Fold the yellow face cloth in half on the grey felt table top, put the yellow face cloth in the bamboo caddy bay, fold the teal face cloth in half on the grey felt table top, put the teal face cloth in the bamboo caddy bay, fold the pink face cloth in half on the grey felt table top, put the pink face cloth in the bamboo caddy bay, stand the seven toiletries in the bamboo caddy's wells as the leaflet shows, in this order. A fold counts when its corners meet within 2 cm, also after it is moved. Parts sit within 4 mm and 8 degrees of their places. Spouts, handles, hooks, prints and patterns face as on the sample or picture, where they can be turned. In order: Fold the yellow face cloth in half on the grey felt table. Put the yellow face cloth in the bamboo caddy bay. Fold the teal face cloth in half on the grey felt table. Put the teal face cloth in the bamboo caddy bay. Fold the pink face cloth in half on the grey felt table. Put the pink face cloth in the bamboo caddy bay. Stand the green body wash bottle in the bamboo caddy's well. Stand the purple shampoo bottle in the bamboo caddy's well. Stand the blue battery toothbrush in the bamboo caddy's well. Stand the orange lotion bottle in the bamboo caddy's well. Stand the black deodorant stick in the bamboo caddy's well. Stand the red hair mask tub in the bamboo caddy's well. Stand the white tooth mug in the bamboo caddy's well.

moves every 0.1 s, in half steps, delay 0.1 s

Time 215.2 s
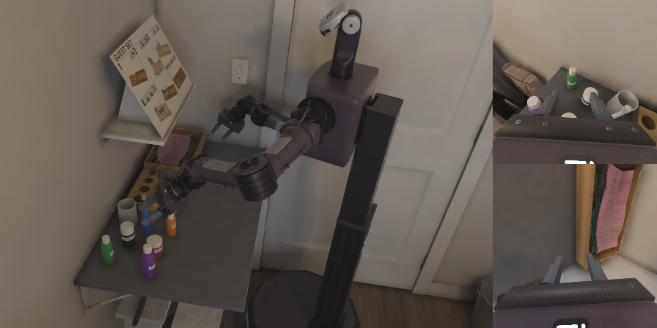C535 R492762678449584521415448503045e604740646 L434749522425561474467500595059e521668477

L444536475500494500500
L448536478
L462540483
L471536488
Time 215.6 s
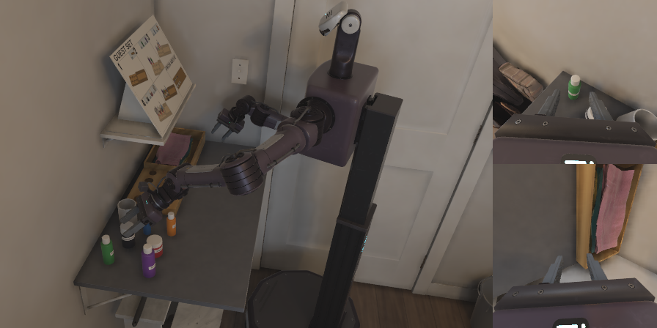C535 R491762678449584521415448503045e604740646 L422758517426561472465500594056e513669483

L482528491
L489518496
L496508499
hold
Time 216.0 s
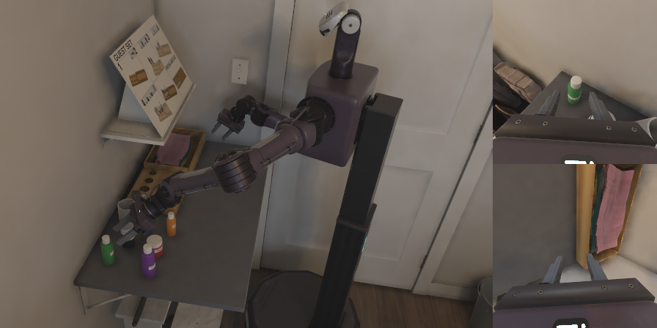C535 R492762678449584521415448503045e604740646 L418763516426561472465500594056e510670486

hold
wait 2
L500500500
L496504499
L491508496
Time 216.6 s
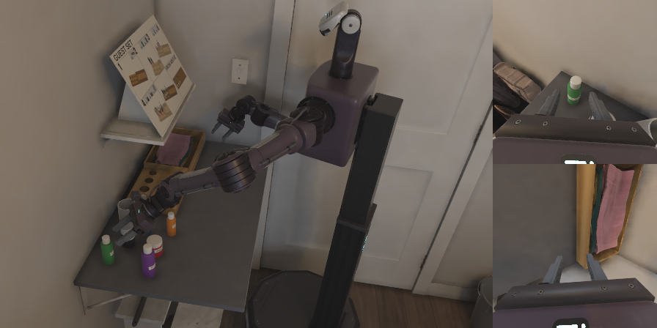C535 R492762678449584521415448503045e604740646 L418764515426561472465500594056e509670487

L489512494500500498500
L486516493
L483516495
L480516494
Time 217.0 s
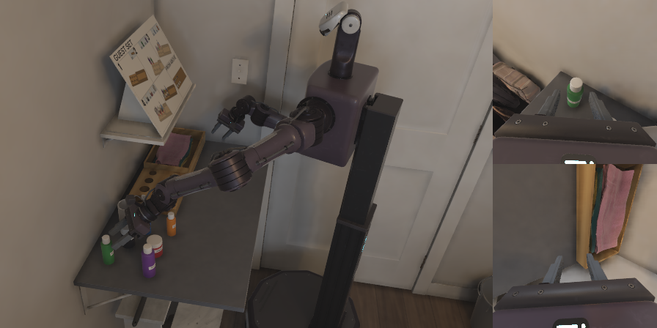C535 R492762678449584521415448503045e604740646 L414768514426562472465500594056e507672490

L482514493
L486512493
L487510495
L491506496
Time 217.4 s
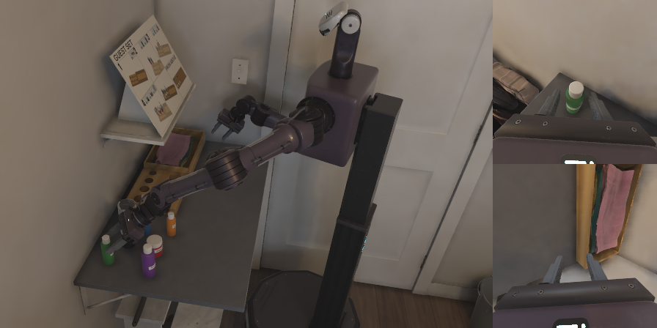C535 R492762678449584521415448503045e604740646 L410771512426562472465500594056e504674493

L496504499e489502515
Le490500512
hold
hold
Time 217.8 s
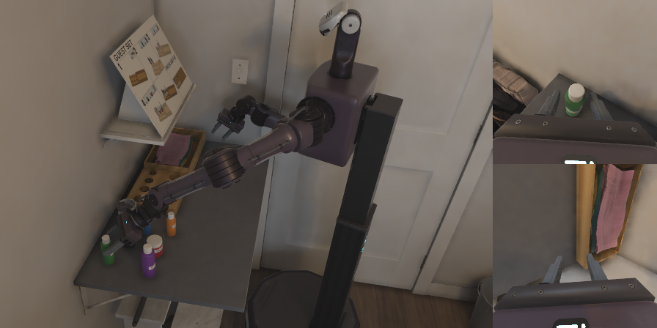C535 R492762678449584521415448503045e604740645 L409772512426562472465500594056e503673494

hold
L502496500500500500496
hold
hold
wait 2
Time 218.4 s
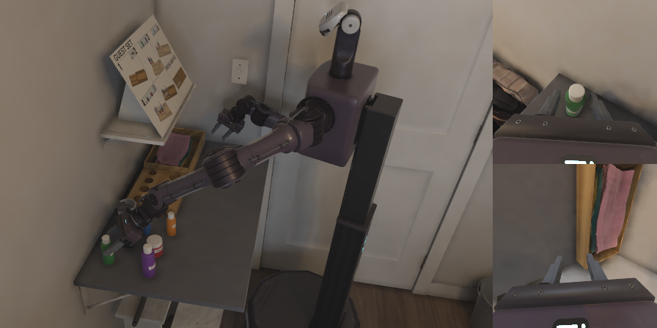C535 R492762678449584521415448503045e604740646 L409772512427562472465500594052e503673494

L502498502498500500496
hold
L504496501500500500496
hold
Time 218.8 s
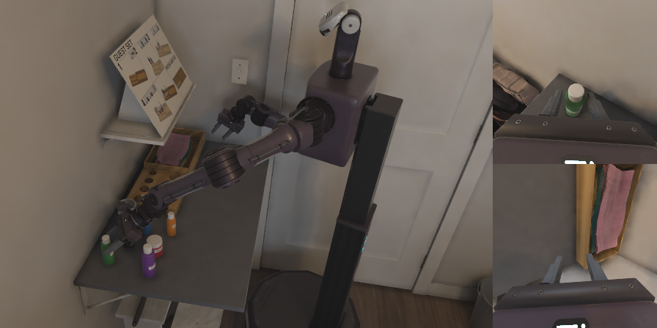C535 R491762678449584521415448503045e604740646 L409772512427562472465501594044e503673494

L502496502500500502496
hold
L502498500500500500496
hold
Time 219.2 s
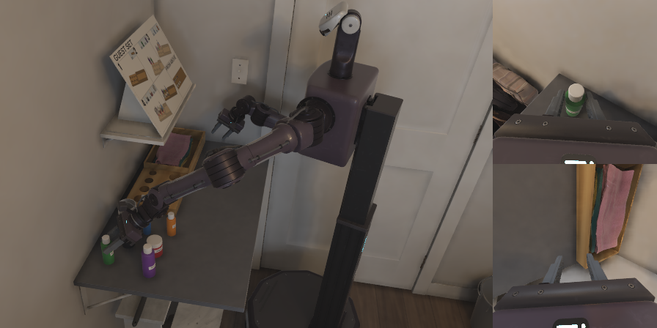C535 R492762678449584521415448503045e604740646 L409772512426562472465500594036e503673494

L504498501500500500496
hold
L504498501500500500496
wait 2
L502488500500500500506
L502476500
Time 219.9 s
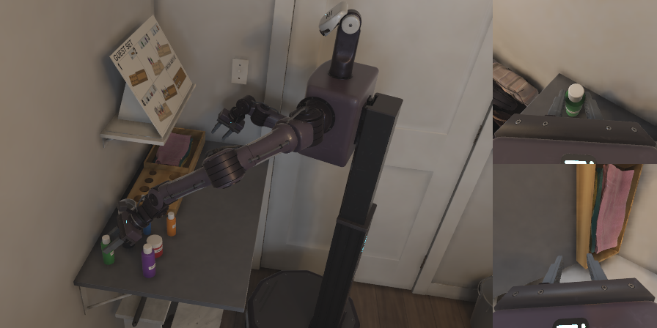C535 R492762678449584521415448503045e604740646 L409772512426562472465500594034e503673494

L502460502
L509450502
L513438503
L520432508
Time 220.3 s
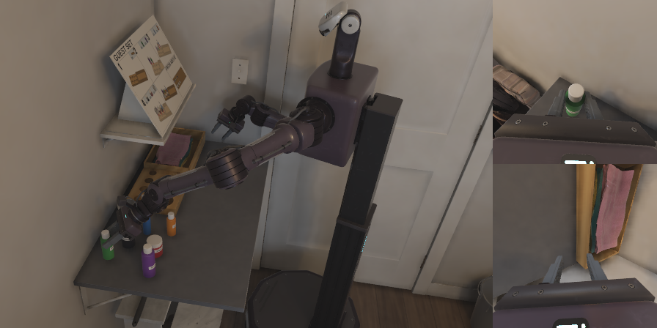C535 R491762678449584521415448503045e604740646 L410763512426562472465500594034e508670488

L525438511500502500500
L531448514
L541460518500504500500
L548468523500504500500
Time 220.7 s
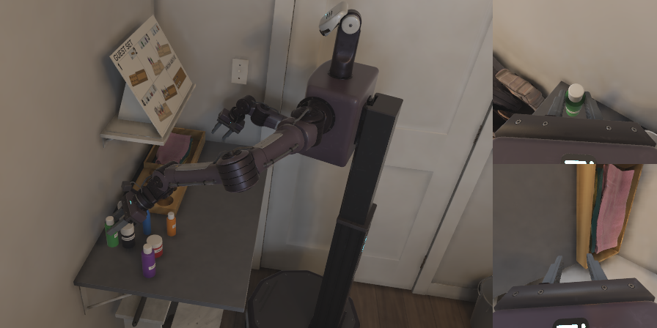C535 R492762678449584521415448503045e604740645 L415751515426562473466500594034e515667482

L557474527498506500500
L562478532500506500500
L561484536500506502500
L557490539500508500500
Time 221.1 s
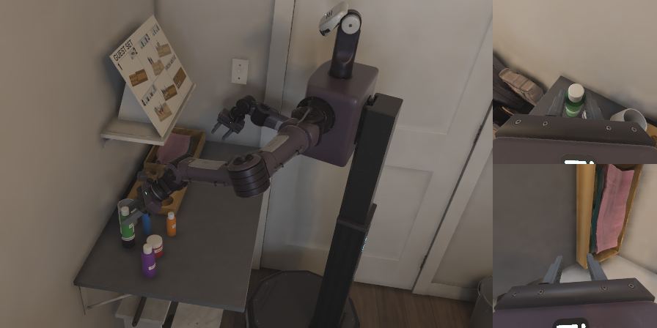C535 R492762678449584521415448503045e604740645 L427746521425562477470500596034e521667477

L556494542500510500500
L554498544500510500500
L553500548500512500500
L551498551500512500500
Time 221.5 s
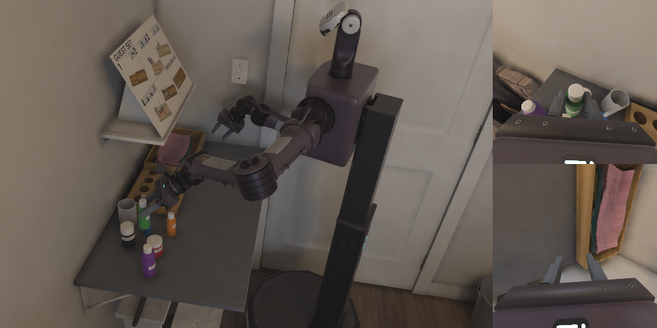C535 R492762678449584521415448503045e604740646 L439745530423562482478500597034e524667476

L548498553500512500500
L542498557500514500500
L531498559500514500500
L521500563500514500500e462500522
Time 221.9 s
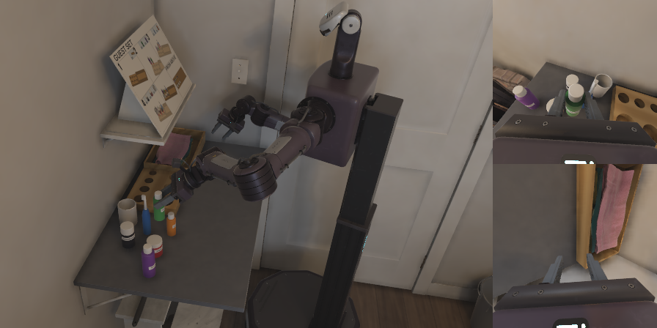C535 R492762678449584521415448503045e604740646 L449745542422562490488500599034e521668477

L513504565500514500500e454496532
L507510566500514500500
L504518567500516500500
L504520567500516500500
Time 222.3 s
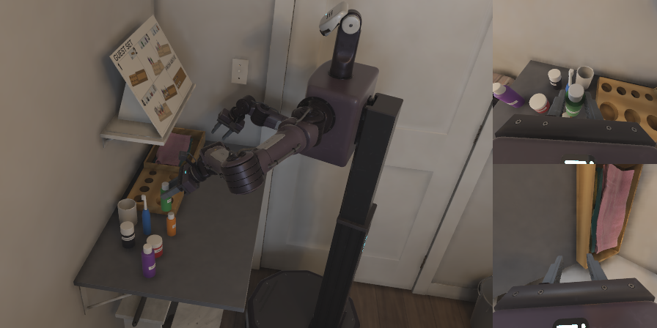C535 R491762678449584521415448503045e604740646 L451747557422562499499500600034e511668485

L501520565500516500500
L499518564500514502500
L495518562500512500500
L486514562500512500500
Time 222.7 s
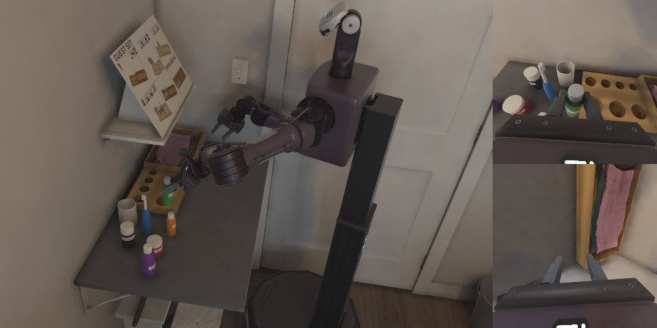C535 R492762678449584521415448503045e604740646 L450752571422562507510501600034e502669495

L478512560500512500500
L471514559500510500500e465502556
L465512558502510500500
L462510555500510500500
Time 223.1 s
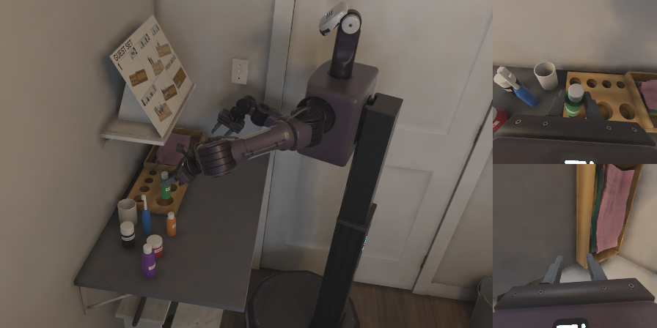C535 R492762678449584521415448503045e604740646 L444756584423562514518500598034e495670506

L461512549500506500500
L458510543500504502500
L455510538500504502500
L454512532500504500500
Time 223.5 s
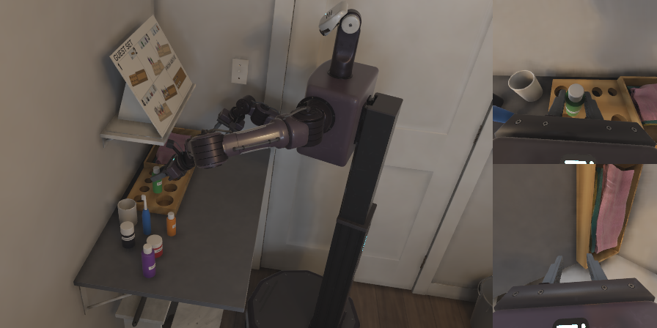C535 R492762678449584521415448503045e604740646 L434759595423562517522500597034e491673516

L456510525
L463506520
L474504513
L483502508
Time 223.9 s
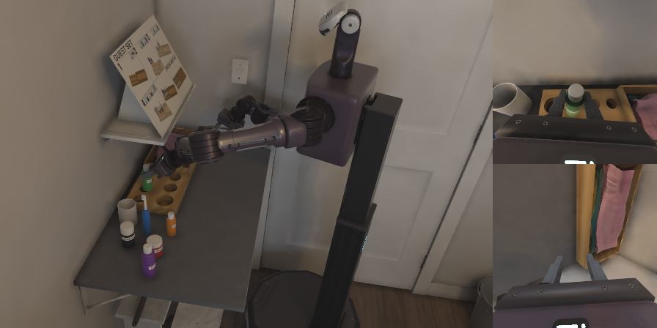C535 R491762678449584521415448503045e604740646 L424762600424562518524500597034e489675522

L493498504
hold
hold
hold
hold
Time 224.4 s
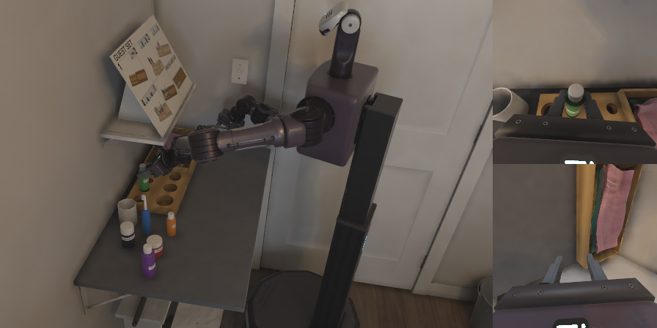C535 R492762678449584521415448503045e604740646 L422762601424562518524500597034e489675523

hold
L502500500500502502500
L502502500
L502502500
L502502502
L502504502
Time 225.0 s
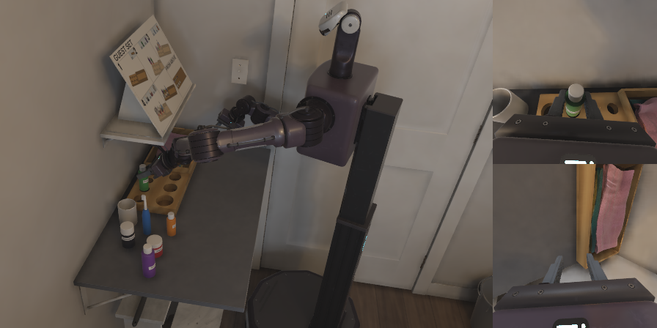C535 R492762678449584521415448503045e604740646 L422763601423561519524500597034e489675523

L504504501
L504504499
L502504500
L502504502
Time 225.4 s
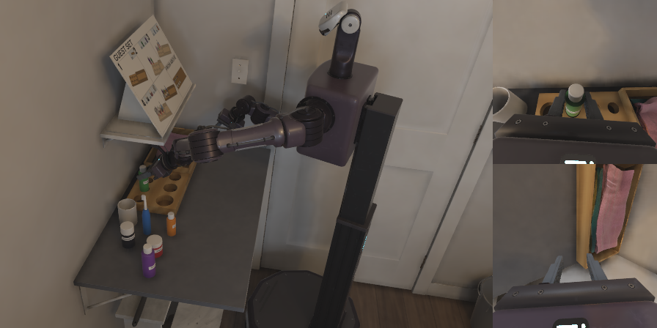C535 R492762678449584521415448503045e604740646 L422765601423561519524500597034e489676523

L504504501
L504506499
L502508500
L502508502
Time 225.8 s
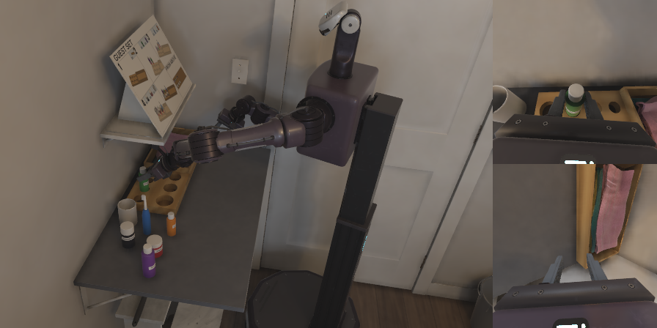C535 R492762678449584521415448503045e604740646 L422766601423561519524500597034e489677524

L504506501
L504506499
L502506500
L502506502
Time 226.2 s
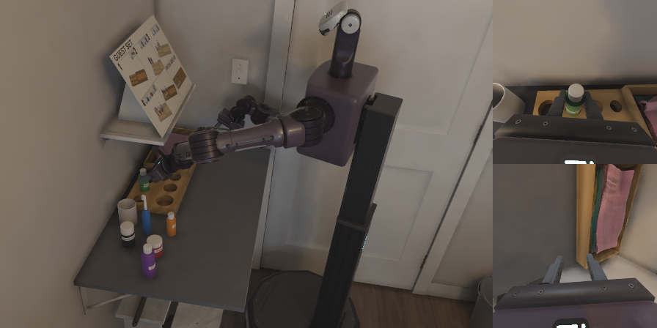C535 R492762678449584521415448503045e604740646 L422769601423561519524500597034e489678525

L502506502
L502506500
L504504499
L504502499
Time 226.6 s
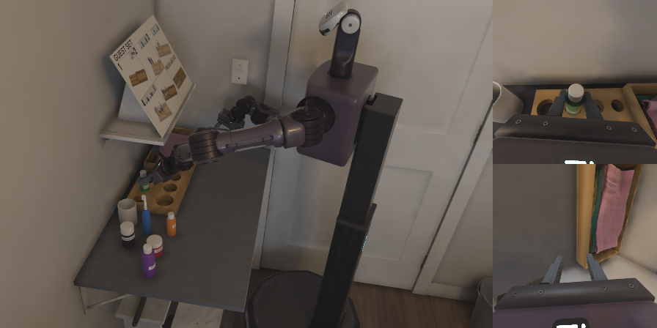C535 R492762678449584521415448503045e604740646 L422770601423561519524500597034e489678526

L504504499500500500500
hold
L502498500
hold
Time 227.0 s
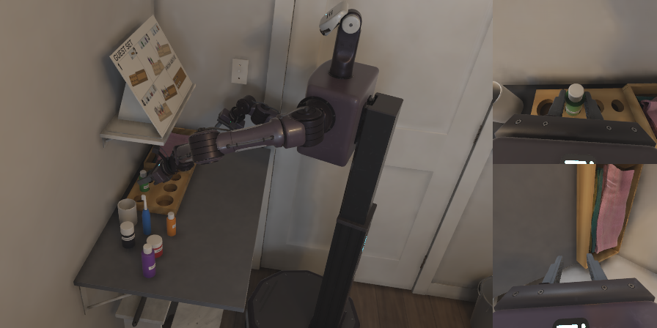C535 R492762678449584521415448503045e604740646 L422770601423561519524500597034e489678526

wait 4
L504498499500500500510
hold
hold
hold
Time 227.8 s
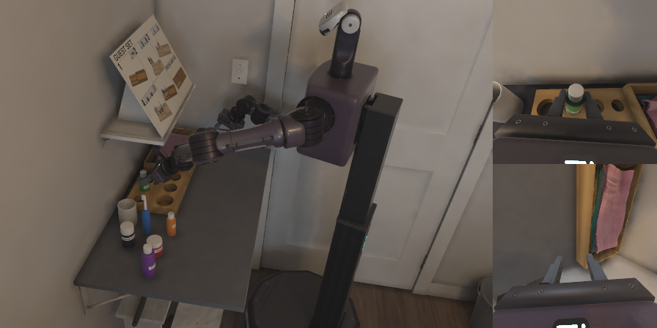C535 R492762678449584521415448503045e604740646 L422770601423561519524500597034e489678525

hold
hold
hold
L508492498
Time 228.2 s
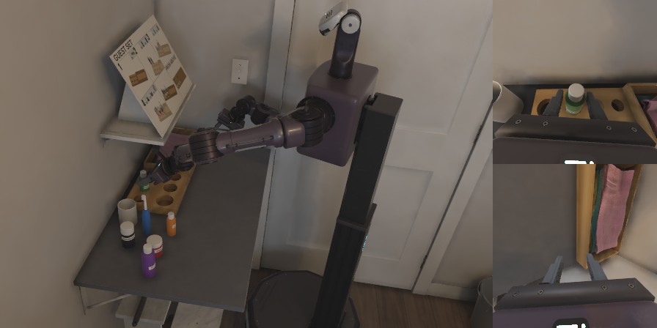C535 R492762678449584521415448503045e604740646 L422770601423561519524500597044e489678525

L514488497
L522482496
L527476494
L531470494
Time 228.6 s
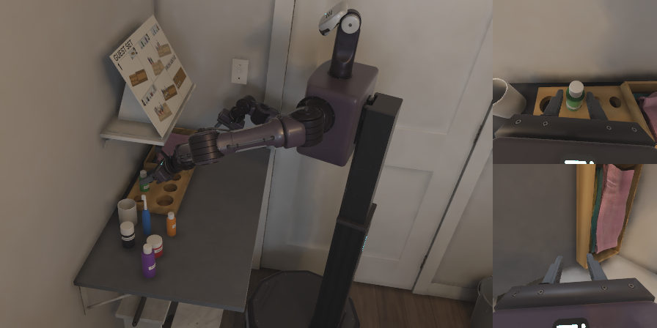C535 R492762678449584521415448503045e604740646 L426767600423561519524500597044e490677522

L533470493
L529476494
L524480495
L518484496
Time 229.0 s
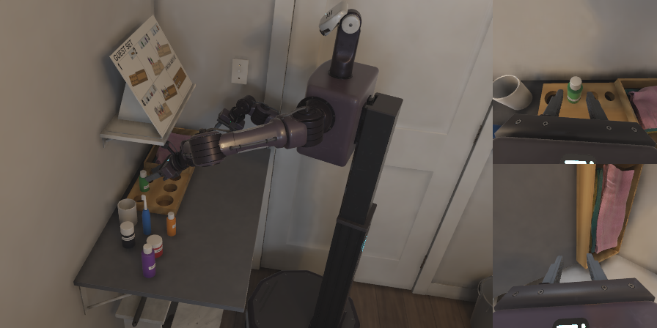C535 R492762678449584521415448503045e604740646 L432762598423561519524500597044e491674517

L514488499
hold
hold
L504498497
L511494492
